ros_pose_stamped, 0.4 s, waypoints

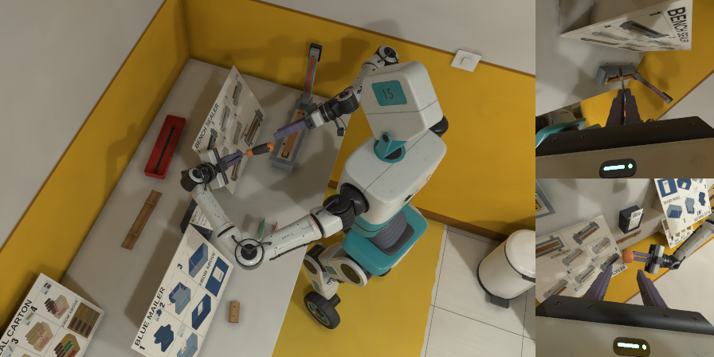R 403 153 343, 48 73 -49, -37 67 65, 58. L 477 288 251, 13 -85 -51, 75 -25 61, 5. Base. Camera -258 925 1788, 33 -37 -87, -69 -72 4
right_pose: {position: {x: 0.4033, y: 0.1529, z: 0.3430}, orientation: {x: -0.068, y: 0.859, z: 0.403, w: 0.308}}
right_gripper: {position: 0.0575}
left_pose: {position: {x: 0.4772, y: 0.2879, z: 0.2506}, orientation: {x: 0.776, y: 0.393, z: -0.154, w: 0.469}}
left_gripper: {position: 0.0049}
base: {forward: 0.0000, left: 0.0000, turn_left: 0.000}

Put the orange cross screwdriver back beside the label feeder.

right_pose: {position: {x: 0.4038, y: 0.1530, z: 0.3429}, orientation: {x: -0.069, y: 0.860, z: 0.402, w: 0.307}}
left_pose: {position: {x: 0.4443, y: 0.3057, z: 0.2206}, orientation: {x: 0.891, y: 0.195, z: -0.171, w: 0.372}}
left_gripper: {position: 0.0003}
